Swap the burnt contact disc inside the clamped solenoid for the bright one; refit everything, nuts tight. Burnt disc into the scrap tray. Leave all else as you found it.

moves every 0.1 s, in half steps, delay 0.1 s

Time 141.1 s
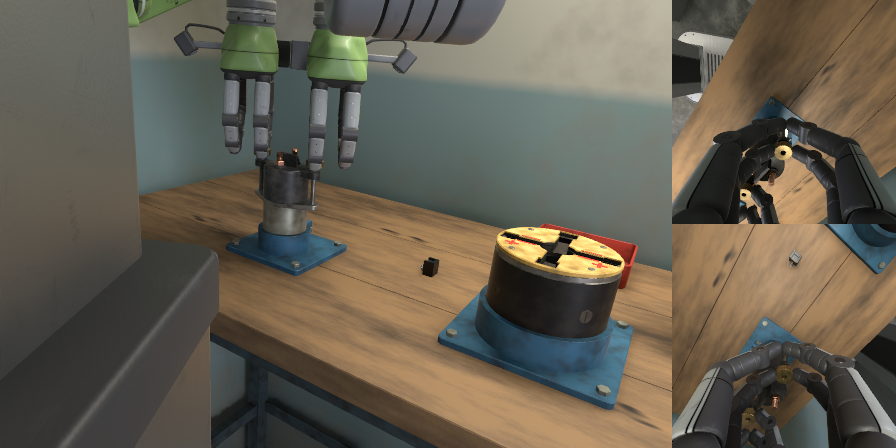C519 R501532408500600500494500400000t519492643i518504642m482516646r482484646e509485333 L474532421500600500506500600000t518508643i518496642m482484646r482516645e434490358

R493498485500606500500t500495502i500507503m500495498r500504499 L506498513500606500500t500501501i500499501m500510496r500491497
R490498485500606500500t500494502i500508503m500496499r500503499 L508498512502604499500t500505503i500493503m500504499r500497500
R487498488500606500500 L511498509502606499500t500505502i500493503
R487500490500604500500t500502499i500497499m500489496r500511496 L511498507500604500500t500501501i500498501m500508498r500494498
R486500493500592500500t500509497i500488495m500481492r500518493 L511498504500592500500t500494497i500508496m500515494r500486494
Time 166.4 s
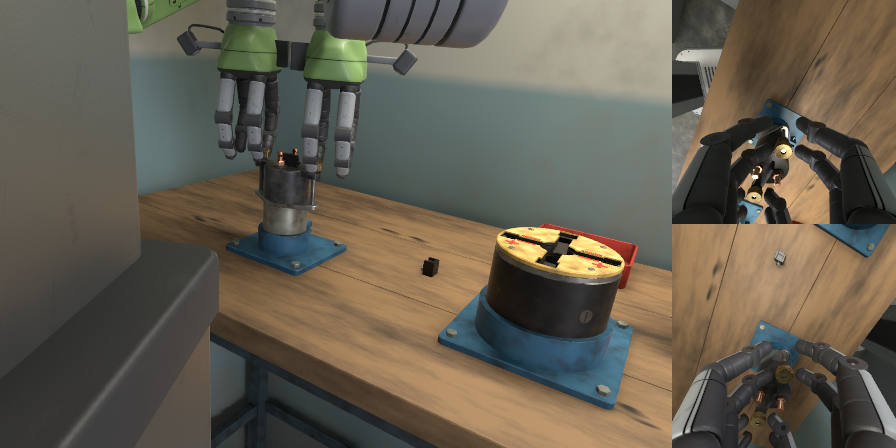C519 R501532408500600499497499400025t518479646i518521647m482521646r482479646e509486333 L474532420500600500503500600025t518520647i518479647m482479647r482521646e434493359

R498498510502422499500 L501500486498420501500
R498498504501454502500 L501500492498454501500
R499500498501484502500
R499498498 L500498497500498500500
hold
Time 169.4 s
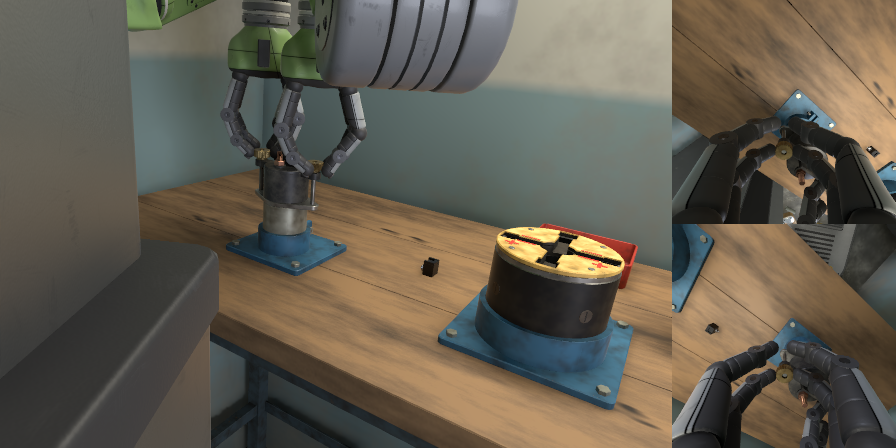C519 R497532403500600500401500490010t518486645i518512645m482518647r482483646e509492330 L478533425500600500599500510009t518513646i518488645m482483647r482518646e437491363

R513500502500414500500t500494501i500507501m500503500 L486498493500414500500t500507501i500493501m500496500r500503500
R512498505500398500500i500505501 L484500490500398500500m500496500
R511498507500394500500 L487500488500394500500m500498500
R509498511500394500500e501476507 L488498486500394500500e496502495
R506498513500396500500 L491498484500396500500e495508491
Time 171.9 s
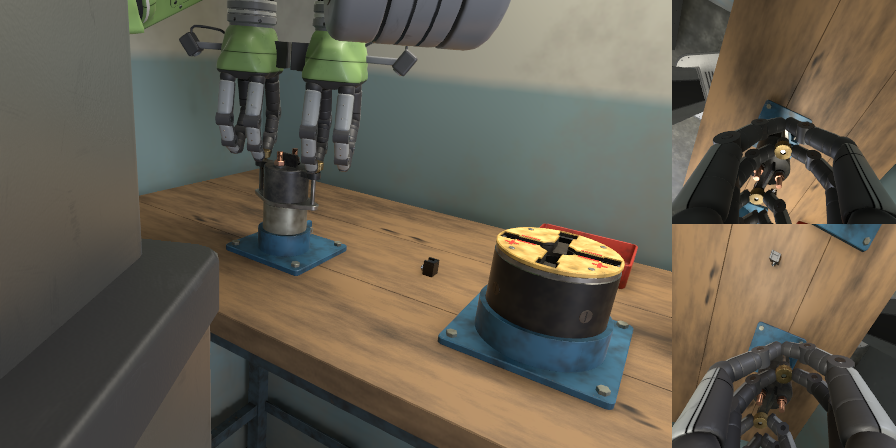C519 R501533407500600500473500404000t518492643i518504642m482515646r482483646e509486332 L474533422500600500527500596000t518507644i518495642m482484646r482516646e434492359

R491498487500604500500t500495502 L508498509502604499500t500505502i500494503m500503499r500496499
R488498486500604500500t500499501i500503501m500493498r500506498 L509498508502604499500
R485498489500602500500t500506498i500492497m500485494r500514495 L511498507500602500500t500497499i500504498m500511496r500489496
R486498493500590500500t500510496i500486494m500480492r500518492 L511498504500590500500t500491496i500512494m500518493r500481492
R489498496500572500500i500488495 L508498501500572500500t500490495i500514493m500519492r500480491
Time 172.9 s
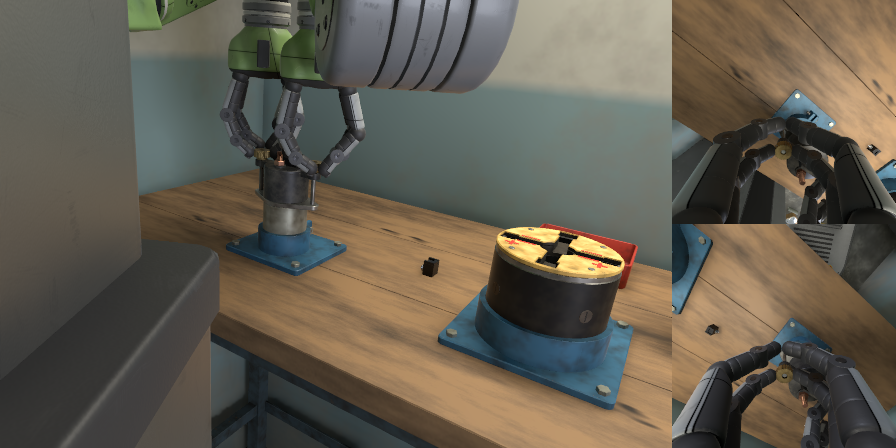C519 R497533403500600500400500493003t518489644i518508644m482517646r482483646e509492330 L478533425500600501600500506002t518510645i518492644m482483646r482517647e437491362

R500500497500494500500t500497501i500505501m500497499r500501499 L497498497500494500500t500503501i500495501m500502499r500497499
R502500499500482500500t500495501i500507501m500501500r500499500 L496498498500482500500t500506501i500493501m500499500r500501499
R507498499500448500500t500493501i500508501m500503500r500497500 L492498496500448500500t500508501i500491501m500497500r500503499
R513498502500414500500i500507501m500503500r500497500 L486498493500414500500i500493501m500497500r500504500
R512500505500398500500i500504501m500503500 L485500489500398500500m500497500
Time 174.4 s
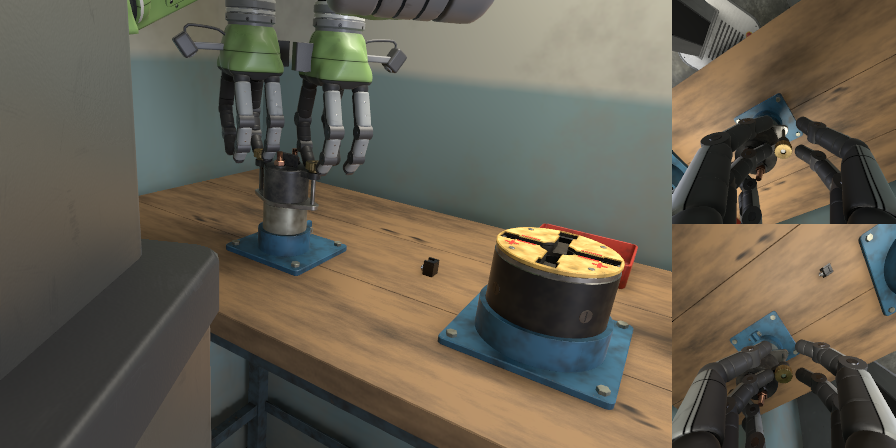C519 R500533410499600499543500410025t518479646i518521647m482521647r482480646e509482334 L474533418500600500457500590025t518520646i518480646m482479646r482521646e433493357

hold
Rt500504500i500495500m500495500r500504500 Lt500495500i500505500m500504500r500496500
R500498497500504500500 L499498498500504500500
Rt500504500i500495500m500495500 Lm500504500
R499498496502506499500t500504500i500495500m500495500r500501500 L499498498500506500500t500496500i500504500m500505500r500496500
R499498496502512499500t500501500i500497499m500497499r500503499 L499498498500512500500i500503500m500500501r500496500
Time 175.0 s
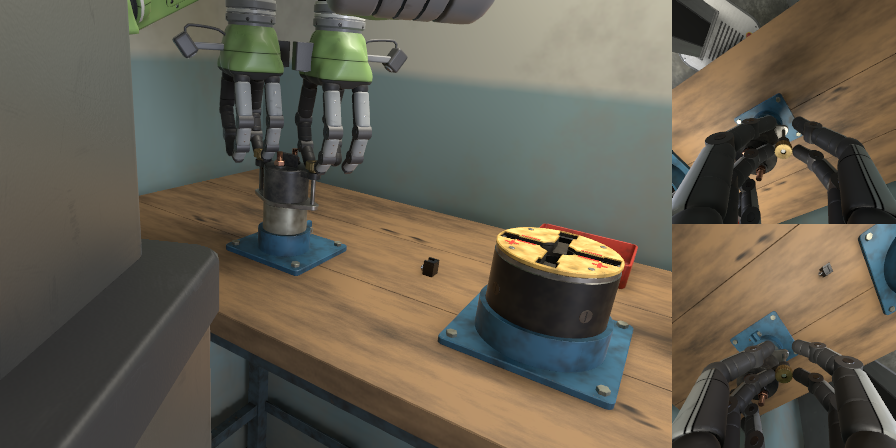C519 R501533410499600499541500409017t518483646i518516647m482517647r482482646e509482334 L475533418500600500459500591016t518516646i518484646m482482647r482518646e434493357

R499500496500522500500t500505498i500492497m500491496r500509497 L497498500500522500500t500499500i500501500m500502500r500499500
R501500492500554500500t500508496i500486494m500484493r500516494 L497498505500554500500t500497498i500506497m500507497r500494497
R501498486500586500500t500511495i500484492m500480491r500520492 L496500511500586500500t500493497i500512495m500514494r500487495
R499498483500600500500i500488494 L499498514500600500500t500489495i500518492m500520492r500480492
R496498483500604500500t500502500i500497499m500485494r500515495 L502498514500604500500i500513494m500519492r500481492
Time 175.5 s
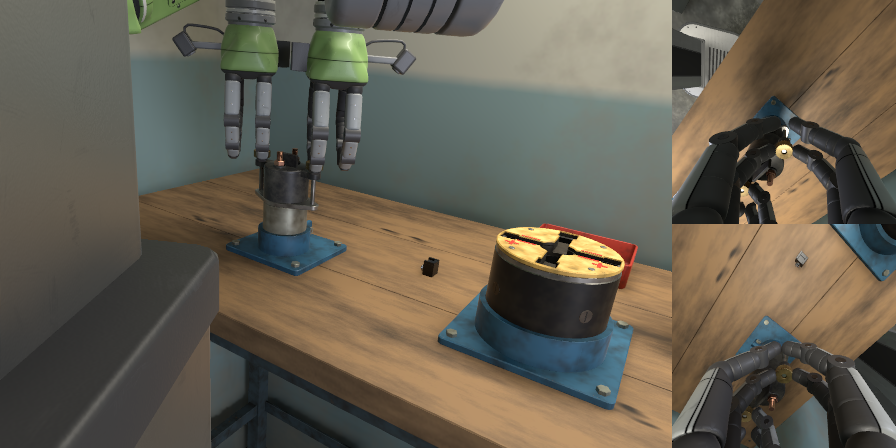C519 R501533408500600500501500400000t518491643i518504642m482516646r482483646e509484332 L474533420500600499499501600004t518511645i518491644m482484646r482517646e434493358

R491498484500604500500t500495502i500507503m500495498r500504499 L506498513502604499500
R490498485500602500500t500494502i500508503m500496499r500503499 L509496511502604499500t500501500i500499500m500509496r500490496
R490498488500604500500 L511496509502604499500t500505502i500493503m500503499r500497499
R487498490498602501500t500502499i500497499m500489496r500511496 L511498507502602499500
R486498493498590501500t500509497i500488495m500481492r500518493 L513498502502590499500t500501501i500497501m500507498r500493498
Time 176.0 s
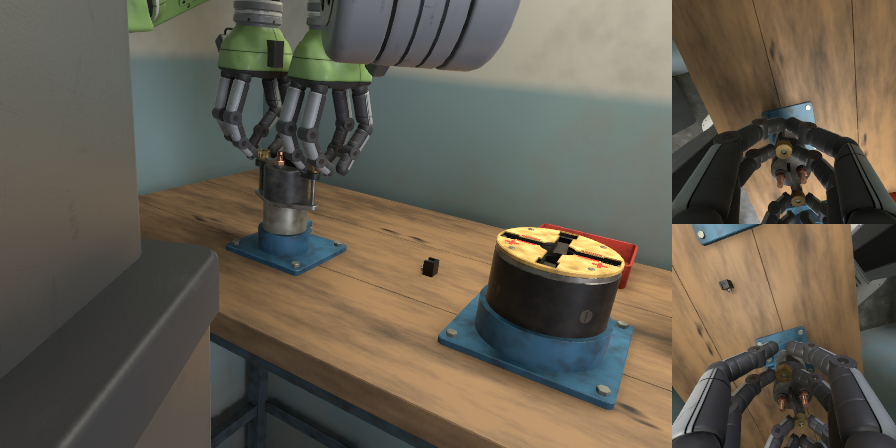C519 R499533404500600501418500443007t518486645i518510644m482517647r482483646e509489330 L476533424500600500582500557000t518509644i518494643m482484646r482517646e436491362

R488498495500572500500t500510496i500487494m500480491r500519492 L510498499500572500500t500494497i500508496m500515494r500485494
R492498496500542500500 L504498499500542500500t500490495i500514493m500520491r500481492
R497498497500514500500t500502499i500497499m500484494r500514494 Lm500519492
Rt500494502i500507503m500495498r500504499 Lt500497499i500505498m500515494r500485494
Rt500493502i500509503m500496499r500503499 Lt500505502i500494503m500504499r500496499
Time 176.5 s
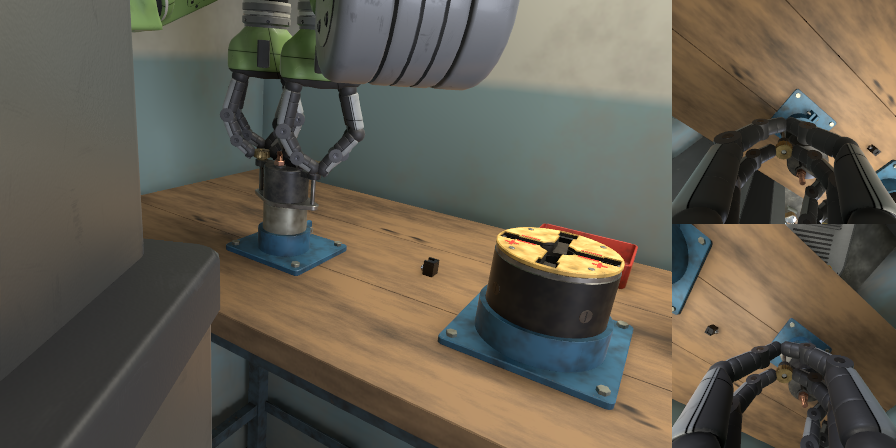C519 R497533403500600500400500494000t518492643i518504642m482516646r482484646e509491330 L478533425500600500600500507000t518507643i518496642m482484646r482516646e437491363

Rt500495502i500507503r500503499 Lt500506502i500492503m500503499r500497499
R502498499500494500500t500497501i500506502m500497499r500502499 L499498498500494500500t500507502i500491503m500501500r500498500
R502498499500482500500t500496501i500507502m500501500r500499500 L497498497500482500500t500508502i500490502m500498500r500501500
R507500499500448500500t500494501i500509501m500503500r500497500 L490498495500448500500t500507501i500490502m500496500r500503500
R513500502500414500500m500503500r500497500 L486498493500414500500t500506501r500503500
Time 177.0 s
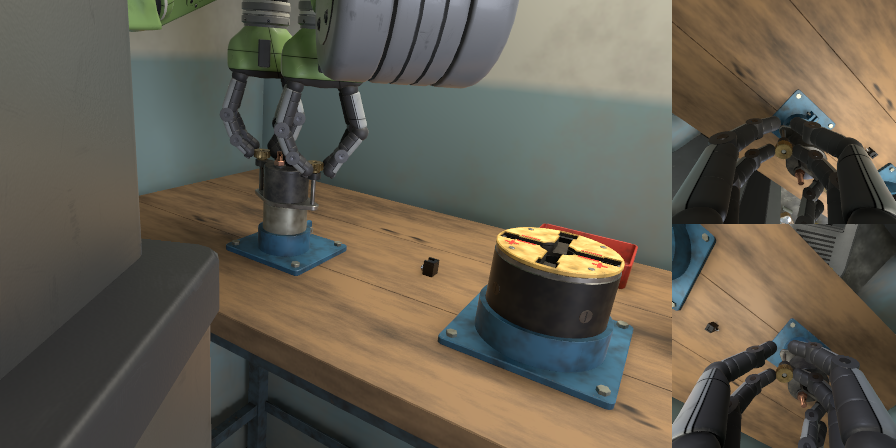C519 R497532403500600500401500487013t518484646i518513646m482518647r482482646e509491330 L478533425500600500599500513012t518515646i518487645m482482647r482518646e437491363

R512498505500398500500m500503499r500497500 L485498492500398500500t500503500r500503500
R512498508500394500500m500502500 L485500489500396500500r500501500
R509498511500394500500m500501500r500499500 L487500485500396500500
R506498513503396500500 L491500484500394500500e494506490
R503500513503396500500 L496498483498394501500e496506493
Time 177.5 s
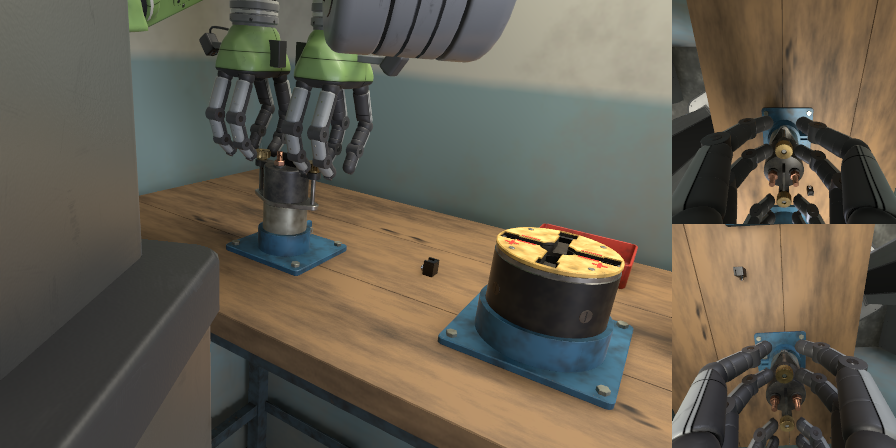C519 R500532406500600499450499413025t518480646i518520646m482521646r482479646e509487331 L475532422500600500551500586025t518521646i518480647m482479646r482521646e435492360

R500500513500396500500 L499498483498396501500e499504493
R498498513500406500500 L501498486500406500500
R496498511502422499500 L501500486500422500500
R498498504502454499500 L499500490500454500500
R499498498 L499498496500484500500
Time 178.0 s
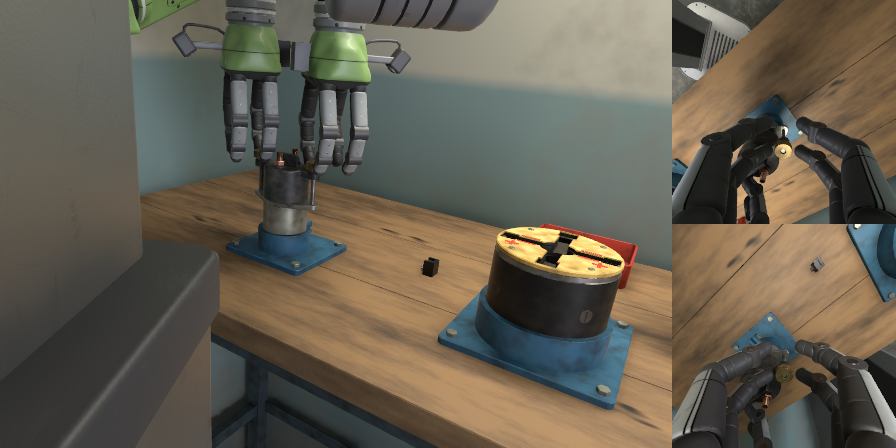C519 R500533410500600499536500407025t518479646i518521646m482521647r482479646e509483334 L474533419500600500464500593025t518521646i518480647m482479646r482521646e434493357

hold
hold
Rt500503500i500498500m500497500r500502500 L499500498500502500500t500498500i500503500m500502500r500498500
R499498498500502500500t500505500i500496500m500495500r500505500 L499500498500504500500t500496500i500505500m500504500r500495500
R499498498500504500500i500496500 L499498498500504500500t500496500i500505500m500504500
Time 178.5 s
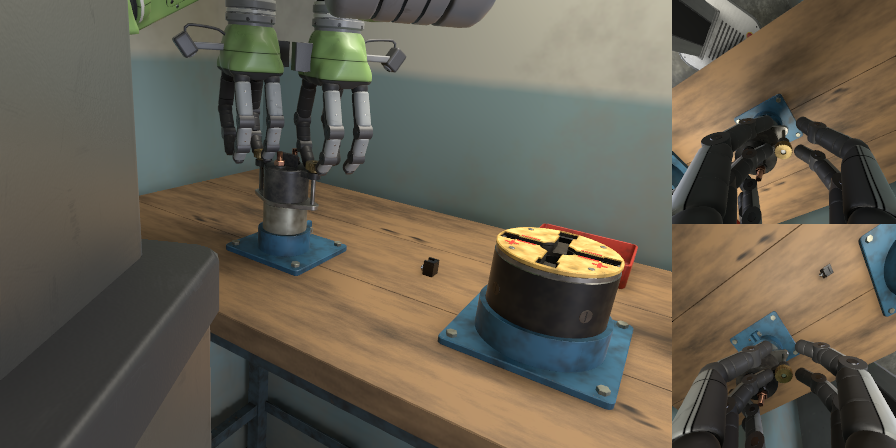C519 R500533410500600500542500409023t518481646i518520646m482520647r482480646e509483334 L474533418500600500458500591023t518520646i518481647m482480646r482520646e434493357

R500498497500506500500t500505500i500496500m500495500r500505500 L499498498500506500500t500496500i500505500m500504500r500495500
R499498496500512500500i500496500m500499500r500501500 L499500498500512500500t500496500m500500501r500500501
R500498494500522500500t500502499i500496499m500495498r500505498 L498500501500522500500t500498499i500504498m500505498r500495498
R501500489500554500500t500506497i500490496m500488495r500512495 L498498507500554500500t500494497i500510495m500512495r500488495
R500500484500586500500t500510495i500485493m500481492r500519492 L498498513500586500500t500491495i500516492m500518492r500481491
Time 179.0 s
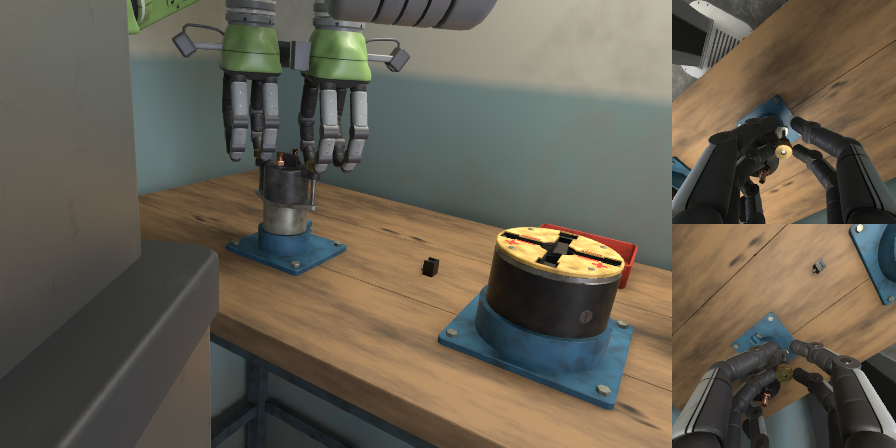C519 R501532409500600500528500404011t518487646i518514646m482517647r482483647e509483334 L474533419500600500473500596011t518514646i518487646m482483646r482517647e434493357

R499498483500600500500t500510495i500485493m500480491r500520491 L500498513500600500500t500491496i500515493m500519492r500480491
R496498483500604500500t500506497i500491496m500481492r500519492 L503496513502604499500i500509496r500481492
R494498484500604500500t500502499i500497499m500485494r500515494 L505496512502604499500t500498499i500503499m500515494r500485494
R491498484500604500500t500495503i500507503m500495499r500505499 L508496509502604499500t500505503i500493504m500504499r500495499
R488498486500604500500t500494503i500508503m500496499r500504499 L511498507500604500500t500506502i500492503m500503499r500496499
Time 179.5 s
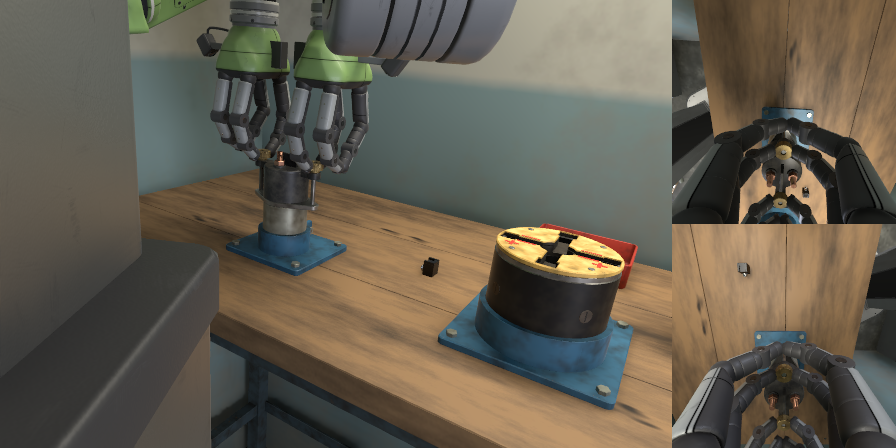C519 R500533405499600500438500422000t518493643i518505642m482516646r482484646e509488331 L475533423500600500562500578000t518509643i518496642m482484646r482516646e435492360

R487498490500600500500t500495502 L512498505500600500500t500505502i500493503
R486498493500590500500t500502499i500497499m500489496r500512496 L511498504500590500500t500498499i500503499m500511496r500488496
R489498496500574500500t500509496i500488495m500481492r500519492 L508498501502574499500t500491496i500512494m500518492r500481492
R493498498500542500500t500510495i500486493m500480491r500520491 L504498499502544499500t500490496i500514493m500519492r500480491
R497498497500514500500t500506497i500491496r500519492 Li500509495
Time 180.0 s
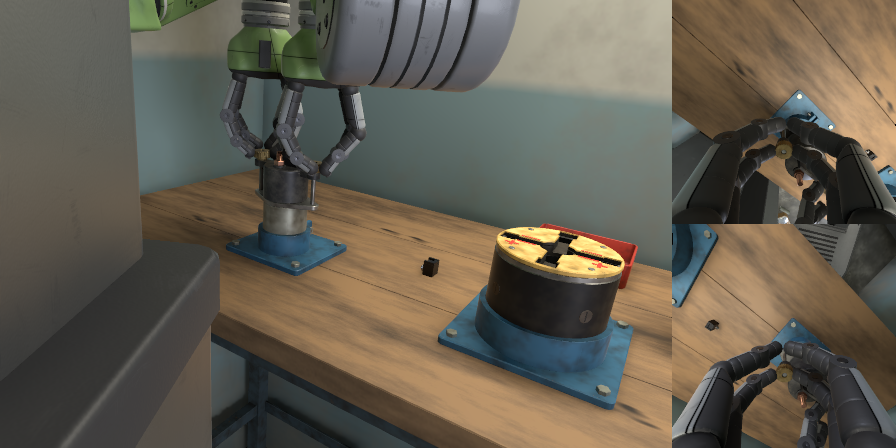C519 R497532404500600501400500491000t518493643i518506642m482517647r482484646e509492330 L478533425500600500600500509000t518509643i518496642m482484646r482516646e437491362

Rt500502499i500497499m500484494r500514494 Lt500498500i500503499m500514495r500485494
Rt500494502i500508503m500495498r500504498 Lt500505502i500493503m500504499r500495498
R499498498500498500500t500493502i500509503m500496498r500503499 Lt500507502i500492503m500503499r500496499
R500498497500494500500t500493502i500509503m500497499r500502499 L499498498500494500500i500491503m500501500r500498499
R502498499500482500500t500493502i500508502m500501500r500499500 L496498498500482500500t500506502i500490503m500498500r500501500
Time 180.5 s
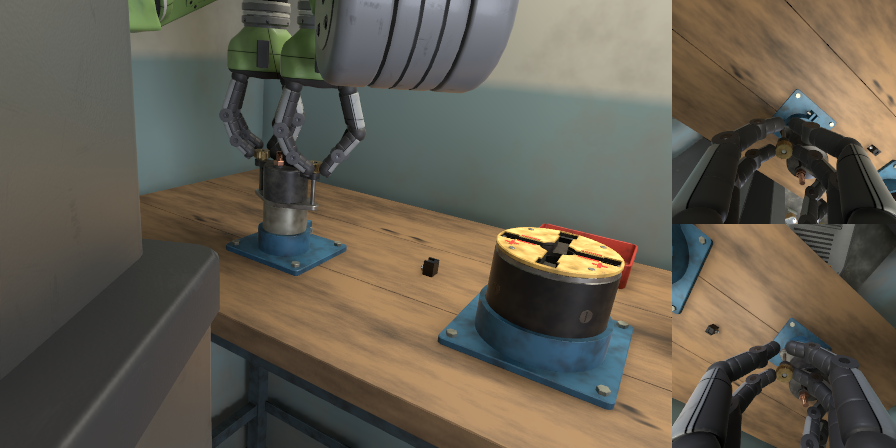C519 R497532403500600500400500492007t518488645i518511644m482517646r482483646e509492330 L478533425500600501600500507007t518514645i518491644m482483646r482517646e437491362

R507500499500448500500t500493502i500508502m500503500r500496500 L492498496500448500500t500506501i500490502m500496500r500503500
R513500502500414500500t500494501m500503500 L486498493500414500500t500505501r500503500
R512498505500398500500m500503500 L485498489500398500500
R509498508500396500500m500501500 L487498488500396500500i500498500
R509498511500394500500e501476507 L488500486500394500500e496502495
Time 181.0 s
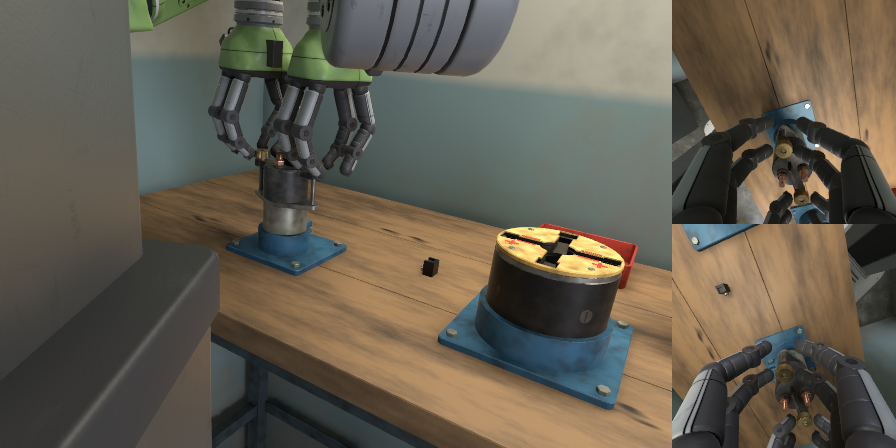C519 R499532405499600500426500432024t518479647i518520647m482521647r482479646e509489330 L476532423500600500574500568024t518520646i518480646m482480646r482520646e436491361

R508498512502394499500 L490500485500394500500e494508492
R503498513502396499500 L494498484500394500500
R500500513500398500500 L497498481500396500500
R499498514501406502500 L501498483500406500500
R498498510501422502500 L502500487500422500500
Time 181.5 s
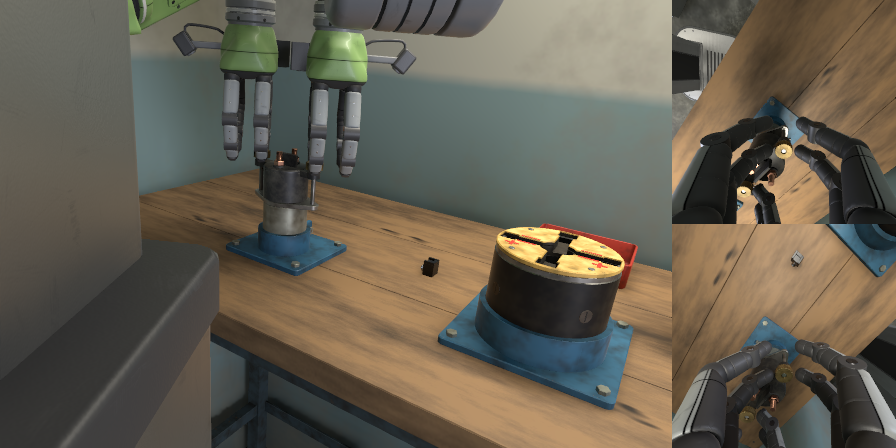C519 R501533409500600499515499401025t518479646i518520647m482521647r482479646e509484333 L474532419500600500484500599025t518520646i518480646m482479646r482521646e434493358

R498498504502454499500 L501500492500454500500
hold
R499500498500498500500
hold
hold
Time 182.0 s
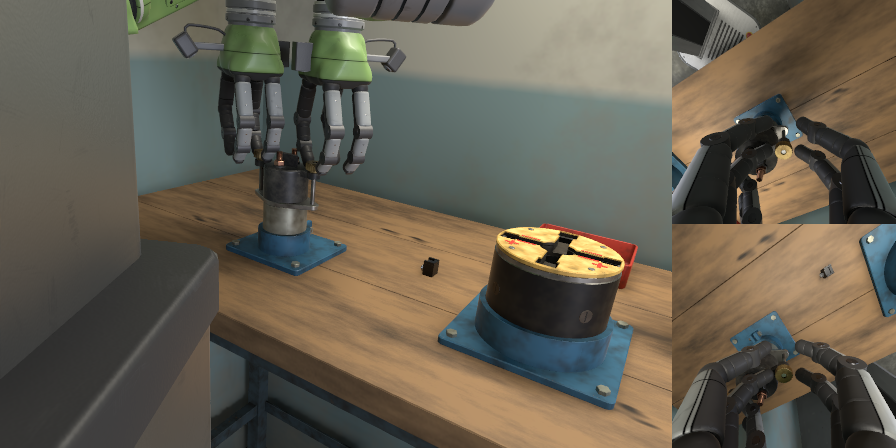C519 R500533410500600500543500410025t518479646i518520647m482521647r482479646e509482334 L474533418500600500457500590025t518520646i518480646m482479646r482521646e434493357

R499498496500502500500t500503500i500497500m500497500r500502500 Lt500498500i500502500m500502500r500497500
R499498496500504500500t500505500i500495500m500495500r500504500 L499498498500502500500t500496500i500504500m500504500r500495500
R499498498500504500500i500495500r500504500 L499498498500504500500t500496500
R499498498500506500500t500505500i500495500m500495500r500504500 L499498498500506500500t500496500i500504500m500504500r500495500
R500500497500512500500t500501499i500497499m500497499r500502499 L500498500500512500500t500496500i500504500m500504500r500500499
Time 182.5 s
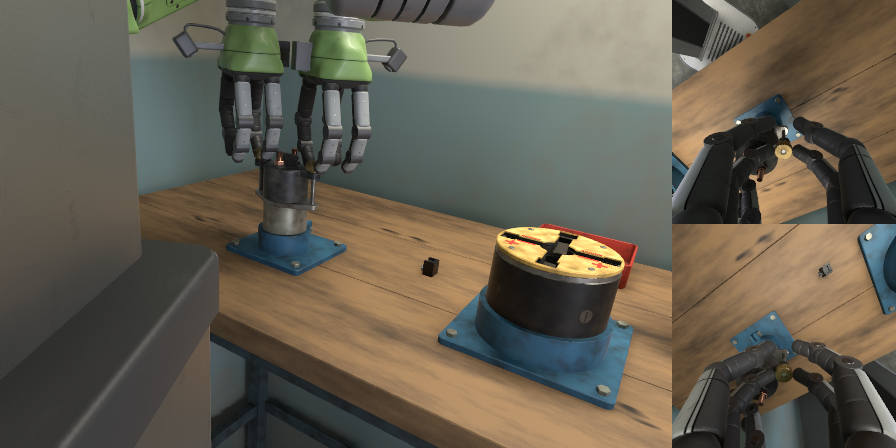C519 R500532410500600499541500409016t518484646i518516647m482517647r482482647e509482334 L474533418500600500459500591018t518517646i518483646m482482646r482518647e434493357

R500500494502522499500t500505498i500492497m500491497r500508497 L498500501500524500500t500498499i500504499m500504499r500495498
R501498489502556499500t500508496i500486494m500484493r500515494 L498500507500556500500t500494497i500510496m500511496r500488495
R500498484500592500500t500511495i500484492m500481491r500519492 L498498513500590500500t500490495i500515493m500517492r500480492
R499498483500606500500i500488494 L499498514500606500500t500490496i500515493m500519492r500480492
R496498483500610500500t500502499i500497498m500486494r500514494 L502498514500610500500t500494498i500509496
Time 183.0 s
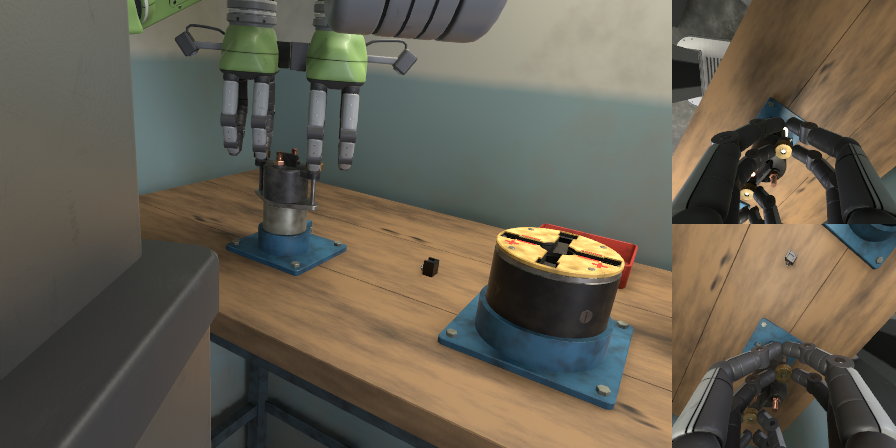C519 R501533407500600500489500401000t518492643i518504642m482515646r482483646e509485332 L474533421500600500510500599000t518508643i518495642m482484646r482516646e434493358

R491498484500610500500t500495502i500507503m500496499r500504499 L503498513500610500500t500499500i500502499m500514495r500485494
R488498486500608500500t500494502i500508503m500497499r500503499 L506498510500608500500t500506502i500493503m500504499r500495499
R488498489500594500500t500495502i500507503 L508498509502596499500t500506502i500492503m500503499r500496499
R491498492500576500500t500502500i500497499m500489496r500510497 L507498505502578499500m500503499
R493498495500544500500t500509497i500488495m500482492r500517493 L504498502500544500500t500498499i500503499m500511496r500489496
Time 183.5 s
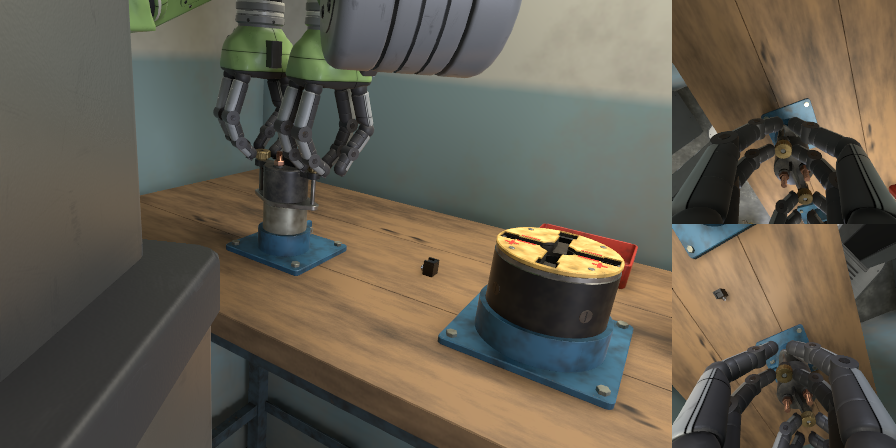C519 R498532404500600501413500452008t518486645i518511645m482517646r482483646e509490330 L477533424500600500588500548007t518513645i518490644m482483646r482516646e436491362

R496498498500516500500t500510496i500486494m500480492r500518493 L500498500500516500500t500491496i500512494m500518492r500481492
Rt500506497i500491496 Lt500491496i500513494m500519492r500480492
R499498498t500502499i500497499m500485494r500513495 Lr500481492
R499498498500498500500t500498501i500502501m500490497r500508497 L499498498500498500500i500506498
R500498500500494500500t500495501i500506502m500494498r500505498 L497498497500494500500t501500500i500501500m500513495r500487495
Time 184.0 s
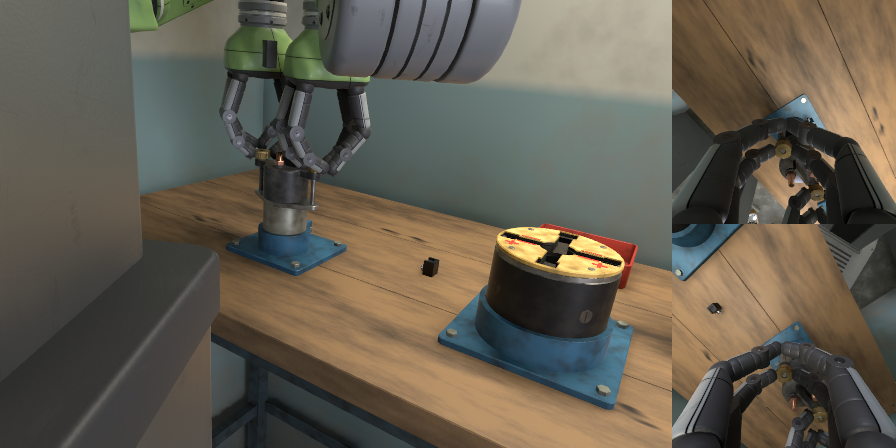C519 R498532404500600500407500464000t518492643i518504642m482516646r482484646e509490330 L477533424500600500593500536000t518508643i518496641m482484646r482516646e436491362

R500498500500484500500t500491502i500512503m500500499r500500499 L495498497500484500500t500508502i500491503m500503498r500497498
R504498502500454500500t500490502i500514503m500504500r500496500 L490498495500454500500t500513503i500484504m500496500r500504500
R510498505500424500500t500492502i500512503m500504500r500496501 L488498492500424500500t500511503i500485504m500495501r500505500
R509500508500412500500m500504501 L488498489500412500500
R506500508500410500500m500502501 L491500487500410500500
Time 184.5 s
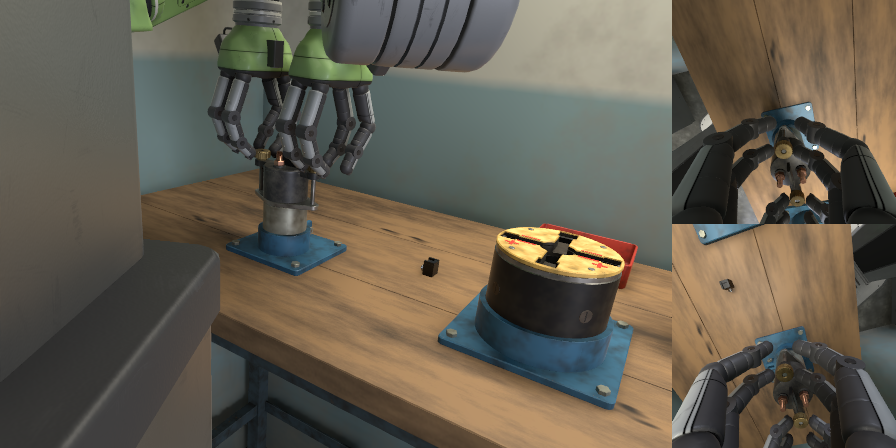C519 R500532405500600500430500428022t518480646i518519646m482520646r482480646e509489330 L475533423500600500570500572022t519520646i518482646m482480646r482520646e436492361

R505498509500410500500 L493500485500410500500e495506491
R503498510500414500500 L496498485500414500500e496508493
R502500509502434499500m500499500e500484506 L498500488500432500500
R500502506503456500500 L501502492500454500500e500502497
R500502500501478502500 L498502494500478500500r500499500
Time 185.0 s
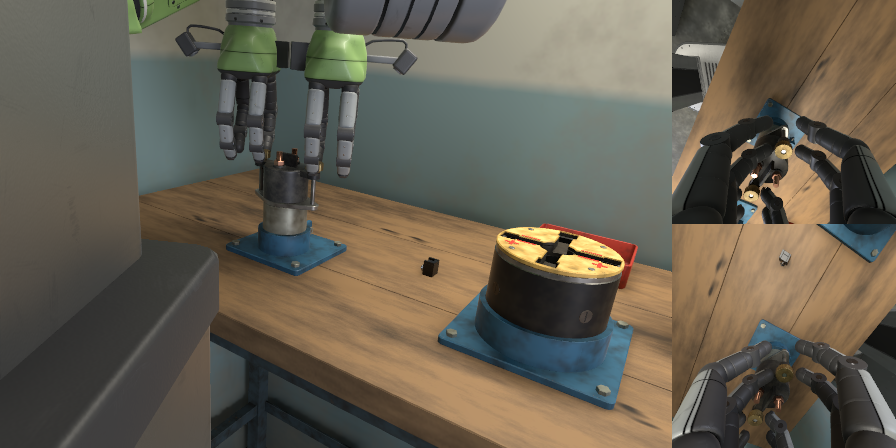C519 R501532408500600500496500400025t518479647i518521647m482521647r482479647e509485333 L474533420500600500503500600025t519521646i518480646m482479647r482521646e434493358

L497500497
hold
R499500498
Rt500503500i500497500m500496500r500503500 Lt500498500i500502500m500503500r500498500
Rt500505500i500495500m500494500r500505500 L499500498500502500500t500495500i500504500m500505500r500496500
R499498498500504500500i500495500m500494500r500505500 L499500498500504500500m500505500
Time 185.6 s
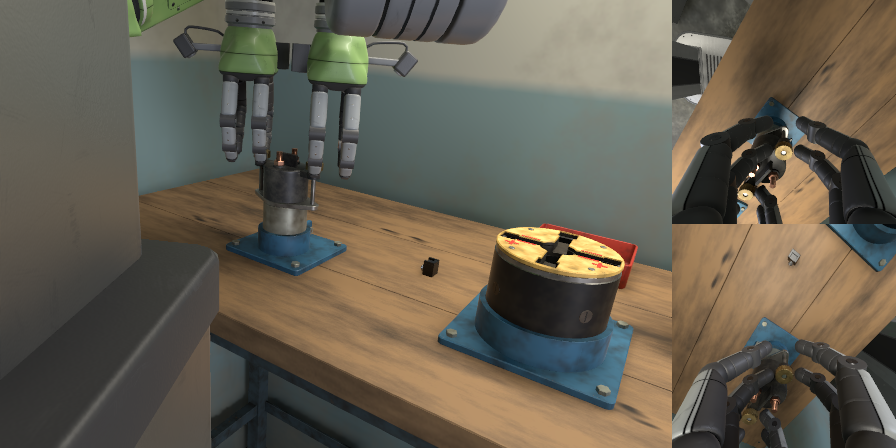C519 R501533408499600500502500400023t518481647i518520647m482519647r482480647e509485333 L474533420500600500498500600023t519520646i518480646m482480647r482520646e434493358

R497498497500510500500t500505500i500495500m500494499r500505500 L499498498500508500500t500495500i500504500m500505500r500496500
R499498496500514500500t500501500i500499500m500497499r500502500 L500498500500514500500t500495500i500504500m500502500r500501500
R499500496500518500500t500508497i500488495m500484494r500514495 L498498501500520500500i500504500m500500499
R499500496502524499500t500518491i500473486m500469484r500530485 L500498503500524500500t500498499i500504499m500507498r500494498
R498498494502526499500t500527484i500462475m500458472r500542473 L500498503500524500500t500489495i500517492m500521491r500479492
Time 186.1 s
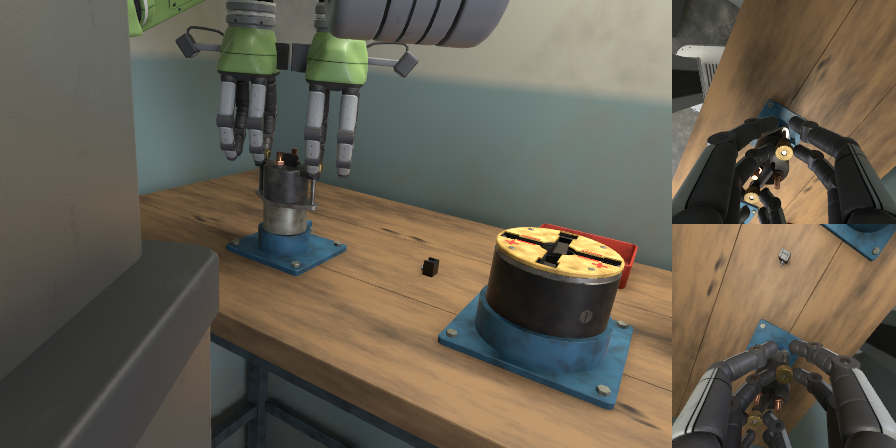C519 R501533408499600500490500401005t518489645i518510645m482516647r482484647e509485332 L474533421500600500511500599010t519512646i518486646m482483647r482519647e434493359

R498498494500524500500t500519488i500472481m500459473r500540474 L498498501500522500500t500480489i500529483m500534482r500466483
R499498496500516500500t500513493i500482489m500466481r500533482 L498498501500518500500t500477486i500532479m500540475r500461477
R499498498500512500500t500505496i500491495m500475488r500524488 L500498500500512500500t500484490i500522486m500536479r500465480
R497498497500512500500t500498500i500501500m500484494r500514494 L499498498500512500500t500492495i500512493m500528486r500474487
R499498496500514500500t500492502i500511504m500494498r500504498 L498498501502514499500t500499498i500503498m500518492r500483493
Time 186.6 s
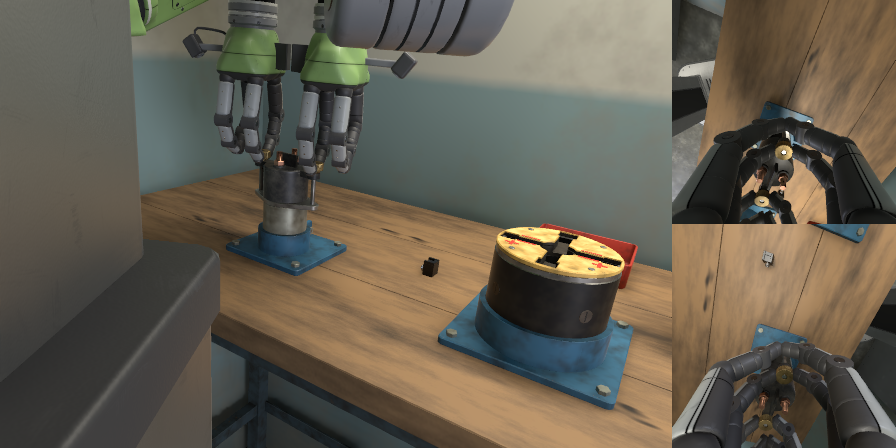C519 R501533407499600500473500404000t518492643i518503641m482516647r482484646e509487331 L474533421499600500527501596000t519506643i518496642m482485646r482516646e434493359

R498498494500526500500 L500498503502526499500t500506502i500493503m500508498r500493498
R496498493500538500500t501500500i500501500m500486495r500513495 L500498503500538500500t500508502i500490504m500505498r500496499
R496498493500546500500t500516492i500478487m500468483r500531484 L503498503500546500500t500506502
R495498494500552500500t500528483i500462473m500455468r500545469 L504500505500552500500t500491496i500511494m500523490r500478491
R494498492500554500500t500524485m500453466r500546468 L504500505500554500500t500477487i500531480m500539476r500462477
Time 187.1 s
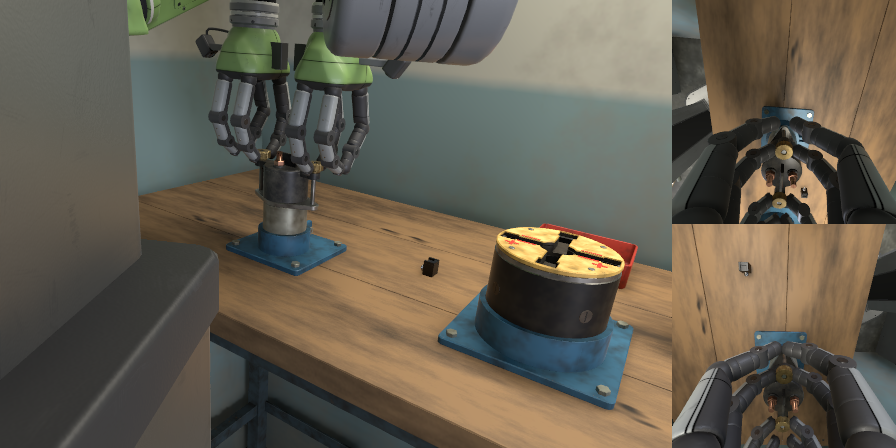C519 R500533405500600500443500418000t518493642i518503640m482516647r482484646e509488331 L475533423500600500557500582010t519514645i518487645m482484647r482517647e435493360

R494498492500554500500t500517490i500477485m500459474r500539476 L504498505500554500500t500471482i500539472m500546467r500454468
R492498494500554500500t500510494i500486492m500467482r500531483 L505498503500554500500t500480487i500528480m500543470r500457471
R492498494500552500500t500503498i500495498m500476489r500523490 L505498503502550499500t500487492i500519488m500536479r500465480
R493498495500544500500t500497501i500504502m500485494r500513495 L504496502502544499500t500493496i500510494m500528486r500473487
R495498497500536500500t500491503i500513505m500494498r500504499 L503496503500538500500t500500499i500501499m500519492r500482493
